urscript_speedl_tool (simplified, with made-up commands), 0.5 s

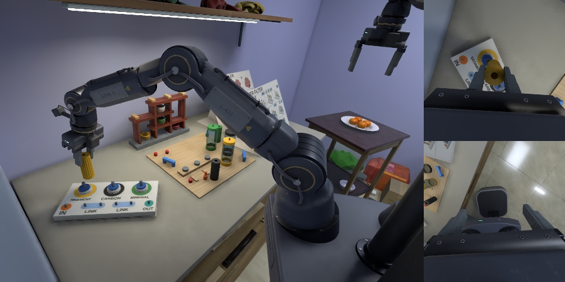R 541 117 749, 0 100 0, 99 0 -13, 110. L -385 447 591, -24 97 10, 37 0 93, 34. Base. Camera 603, 4 50 86, 100 -8 0

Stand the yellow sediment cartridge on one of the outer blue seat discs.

right: speedl(in_tool([0.000, 0.000, 0.000, 0.00, 0.00, 0.00]), a=5)
right: rq_move(0)
left: speedl(in_tool([0.007, -0.032, 0.017, 0.00, 0.00, 0.00]), a=5)
left: rq_move(197)
set_base([0.000, 0.000, 0.000])
